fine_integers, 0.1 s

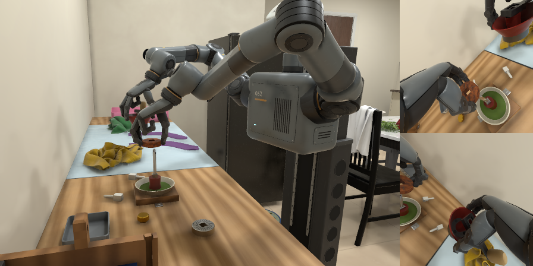R 477 -314 1030, 0 1 -100, 100 -5 -1, 80, tips 15 -3 124, 28 95 125, 6 92 125, -14 43 56. L 506 -113 985, 0 0 -100, -90 43 0, 50, tips 16 -13 123, 27 -80 124, 6 -80 124, -13 -42 56. Base. Camera 805 707 1204, -48 -85 -22, -87 49 1
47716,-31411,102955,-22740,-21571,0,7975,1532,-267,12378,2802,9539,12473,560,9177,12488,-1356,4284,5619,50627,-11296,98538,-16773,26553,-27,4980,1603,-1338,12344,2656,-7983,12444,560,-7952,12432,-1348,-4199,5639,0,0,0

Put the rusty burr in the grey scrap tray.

47717,-31319,103150,-22749,-21579,17,6475,1933,3033,12378,2704,7463,12572,560,7812,12363,-1340,4240,5656,54250,-8942,99427,-16723,26591,-25,3507,1992,-4711,11528,2559,-6221,12146,560,-6486,12081,-1330,-4164,5716,-8,-1,-2
